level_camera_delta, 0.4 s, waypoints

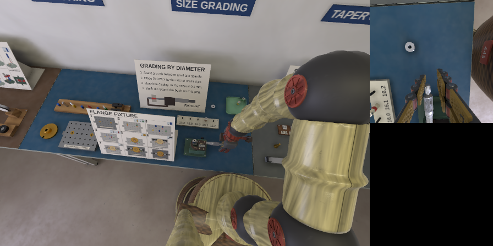R 210 868 253, -1 100 0, -11 0 -99, 26. Camera 937, 0 91 42, 100 0 0

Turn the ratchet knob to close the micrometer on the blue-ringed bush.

R500519498500500500499
